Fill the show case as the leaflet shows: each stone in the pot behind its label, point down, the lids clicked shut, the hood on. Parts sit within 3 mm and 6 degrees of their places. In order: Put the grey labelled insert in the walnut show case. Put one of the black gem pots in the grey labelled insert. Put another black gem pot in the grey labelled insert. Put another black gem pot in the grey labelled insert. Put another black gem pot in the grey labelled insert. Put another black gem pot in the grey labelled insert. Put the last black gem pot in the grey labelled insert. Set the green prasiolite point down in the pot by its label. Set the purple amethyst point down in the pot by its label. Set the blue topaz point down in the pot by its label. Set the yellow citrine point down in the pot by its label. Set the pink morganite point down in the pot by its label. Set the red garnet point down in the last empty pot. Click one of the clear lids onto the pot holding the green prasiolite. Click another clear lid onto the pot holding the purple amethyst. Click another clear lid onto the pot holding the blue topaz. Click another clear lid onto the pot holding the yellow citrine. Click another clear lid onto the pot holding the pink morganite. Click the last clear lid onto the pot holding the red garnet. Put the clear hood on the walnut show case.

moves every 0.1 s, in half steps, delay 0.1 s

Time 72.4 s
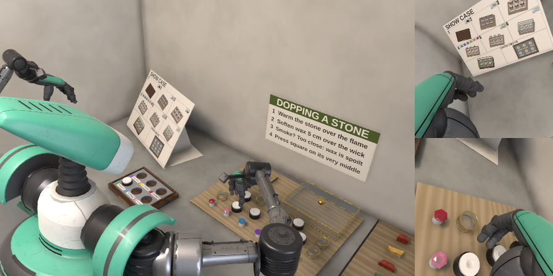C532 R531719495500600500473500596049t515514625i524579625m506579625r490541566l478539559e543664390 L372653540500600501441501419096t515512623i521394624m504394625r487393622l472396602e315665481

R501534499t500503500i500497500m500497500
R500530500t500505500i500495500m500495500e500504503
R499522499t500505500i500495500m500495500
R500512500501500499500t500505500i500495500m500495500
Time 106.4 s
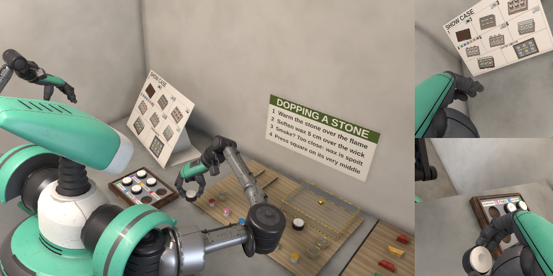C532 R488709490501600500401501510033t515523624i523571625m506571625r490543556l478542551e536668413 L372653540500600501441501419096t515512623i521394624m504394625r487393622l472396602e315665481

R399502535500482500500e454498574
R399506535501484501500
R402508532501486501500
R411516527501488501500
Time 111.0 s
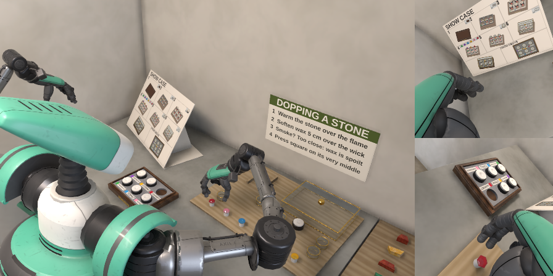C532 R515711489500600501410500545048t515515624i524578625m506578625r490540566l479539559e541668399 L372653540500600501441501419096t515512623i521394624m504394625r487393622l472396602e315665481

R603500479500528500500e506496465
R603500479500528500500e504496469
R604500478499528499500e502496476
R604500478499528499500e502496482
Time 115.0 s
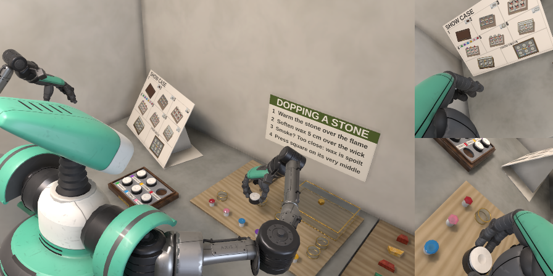C532 R542709488501600500421501561033t515522624i524570626m506570626r490541557l479541552e542666395 L372653540500600501441501419096t515512623i521394624m504394625r487393622l472396602e315665481

R397500532501470501500e491498543
R397498532500472503500r500502499
R398498534500472500500
R398500534500470500500
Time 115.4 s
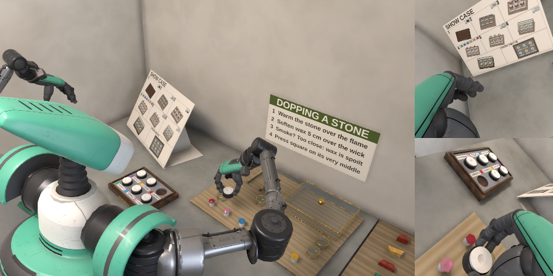C532 R520709495501600500410501543033t515522624i524570626m506570626r490542556l478542551e540667404 L372653540500600501441501419096t515512623i521394624m504394625r487393622l472396602e315665481

R399500532501470501500
R399500532501470501500e470500562
R397500532500470500500e463496566
R397498532500470500500e457498569
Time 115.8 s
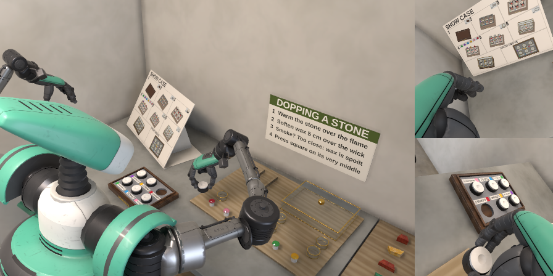C532 R498709502501600501402501521033t515522624i524570626m506570626r490543556l478542551e534668417 L373653540500600501441501419096t515512623i521394624m504394625r487393622l472396602e315665481

R398500534500472500500e450500570
R398506534500472500500e443502568
R401510531501472501500e439504564
R411518527501480501500e442506555
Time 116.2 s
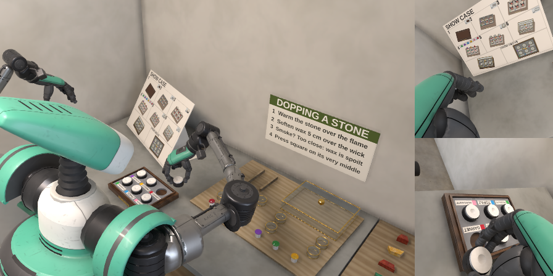C532 R476710510501600500400501499033t515522624i524570626m506570626r490543556l478542551e524667432 L372653540500600501441501419096t515512623i521394624m504394625r487393622l472396602e315665481

R427524524500488500500e450510540
R454528515501494499500e468510524
R478530506
R496518501501500501500
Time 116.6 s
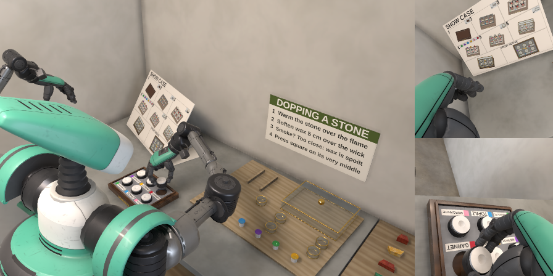C532 R462715514501600500400501491033t515522624i524570626m506570625r490543556l478542551e513669442 L372653540500600501441501419096t515512623i521394624m504394625r487393622l472396602e315665481

R500506500
hold
hold
R500512497
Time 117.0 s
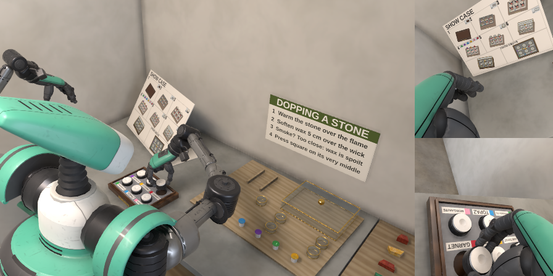C532 R462717514500600501400500491033t515522624i524570626m506570625r490543556l478542551e512670442 L372653540500600501441501419096t515512623i521394624m504394625r487393622l472396602e315665481

R499526496
R499532496
R500528497
R501518499
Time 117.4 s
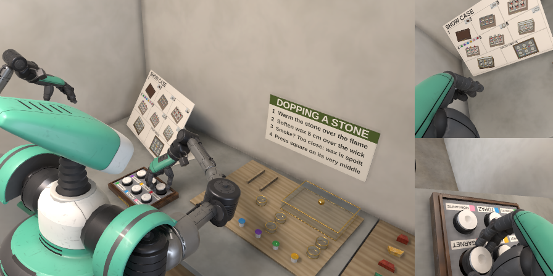C532 R462722513500600501400500491033t515522624i524570626m506570625r490543556l478542551e512673441 L372653540500600501441501419096t515512623i521394624m504394625r487393622l472396602e315665481

hold
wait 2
R500498500t500508499i500496499m500496499
R500496500t499500500i500499500m500499500
Rt500499500i500501500m500501500
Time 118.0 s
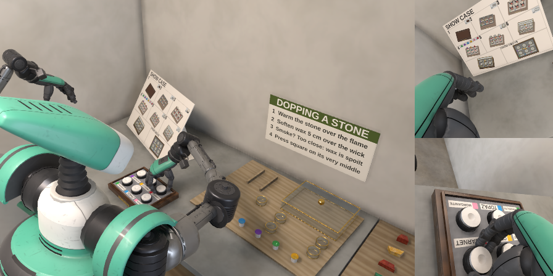C532 R462724513500600501400500491033t515522624i524570626m506570626r490543556l478542551e512674441 L372653540500600501441501419096t515512623i521394624m504394625r487393622l472396602e315665481

Rt500499500i500502500m500502500
Rt500499500i500503500m500503500
Rt500498500i500503500m500503500
Rt500496500i500505500m500504500r500499504l500499503
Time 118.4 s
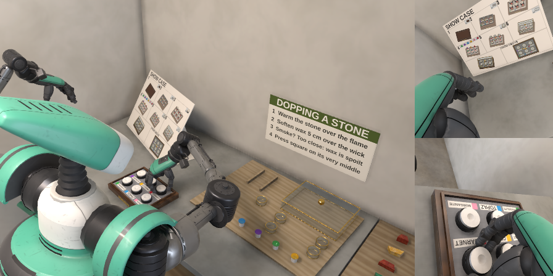C532 R462723513500600501400500491038t515520625i524572626m506573626r490543556l478542551e512674441 L372653540500600501441501419096t515512623i521394624m504394625r487393622l472396602e315665481

Rt500498500
Ri500502500r500498507l501498506
R500488500
R500474500r500500503l500500503
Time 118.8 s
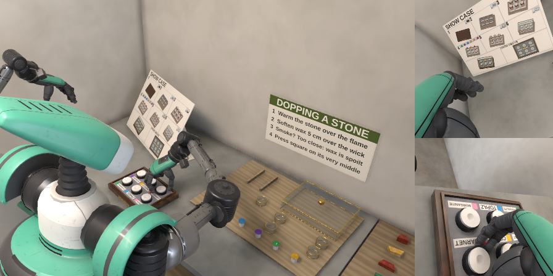C532 R462723513500600501400500491045t515517625i524577626m506576626r490541560l478540555e512674441 L372653540500600501441501419096t515512623i521394624m504394625r487393622l472396602e315665481

R499458499r500500502l500500502
R499450499r500500502l500500502e504472502
R500452500
R501464499r500499502
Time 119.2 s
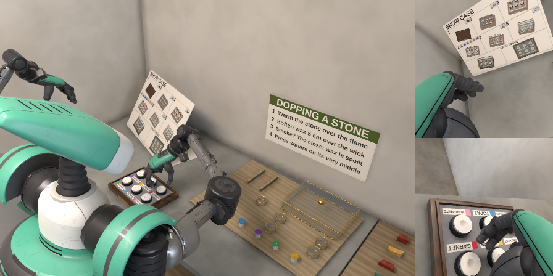C532 R462716513500600501400500491044t515517625i524577626m506576626r490541564l479540558e513670441 L372653540500600501441501419096t515512623i521394624m504394625r487393622l472396602e315665481

R500478500
hold
R500498500
hold
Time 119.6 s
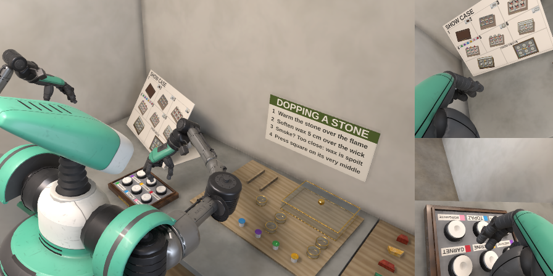C532 R462710514500600501400500491044t515517625i524577626m506576626r490540566l479540559e513668442 L372653540500600501441501419096t515512623i521394624m504394625r487393622l472396602e315665481

hold
Rt500498500i499502500m500497498
Rt500490501i497511501m499483490
Rt500480501i495520501m499474475
Rt500476499i493524498m500472460
Rt500481497i494517496m501485462
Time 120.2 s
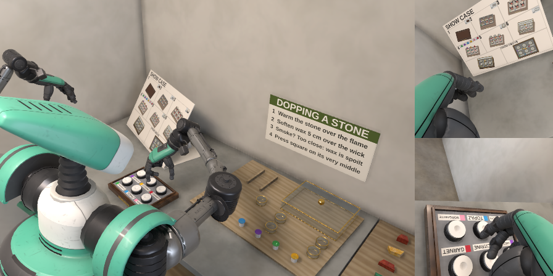C532 R462710513500600501400500491056t515502626i520594627m505553607r490540566l479540559e513668442 L372653540500600501441501419096t515512623i521394624m504394625r487393622l472396602e315665481

Rm501495480
Rm501498493
Rm500500496
R501500499t501501500i500498500m500500496
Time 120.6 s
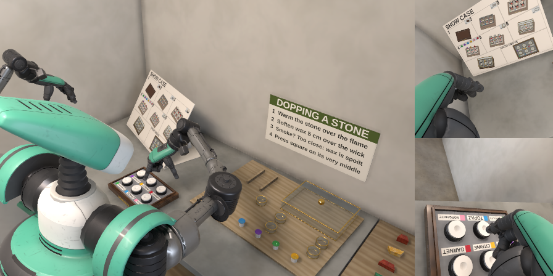C532 R462710513500600501400500491069t515488623i515602625m506543578r490540566l479540559e513668442 L372653540500600501441501419096t515512623i521394624m504394625r487393622l472396602e315665481

R513500491t501507501i500493500
R529500481t500512501i499489500
R552498468t500513500i500492499
R568498456500502500500t500512495i500491491e553500451
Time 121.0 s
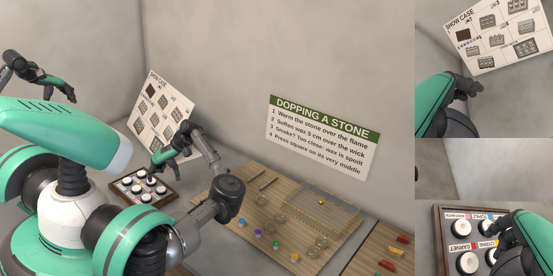C532 R466711511500600501400501491055t515498624i515592626m506543575r490540566l479540559e516668440 L372653540500600501441501419096t515512623i521394624m504394625r487393622l472396602e315665481

R583500449500506500500t500512488i501488483e562500438
R589500446499510501500t501512484i501489484e561502428
R592500443499514501500t501510487i501491491e556504425
R590498442499514501500t500506493i500497497e549502420
